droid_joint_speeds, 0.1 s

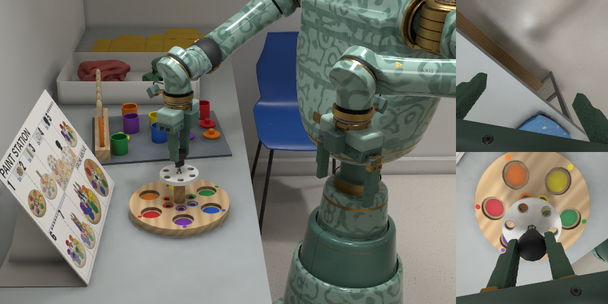R joints 56 16 -53 86 100 -134 -16, 492 -94 156, 1 1 -100, -88 -47 -1, 32. L joints 98 73 -93 113 125 -108 74, 410 370 272, 1 0 -100, 0 100 0, 110. Torso joints 397. Base. Camera 1136 1109 843, -49 -75 -45, -84 54 1

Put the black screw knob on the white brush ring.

[-0.09, -0.02, 0.02, -0.06, -0.19, 0.13, -0.16, 0.75, 0.00, 0.00, 0.00, 0.01, 0.00, 0.00, 0.00, 0.00, 0.000, 0.000, 0.000, 0.00]
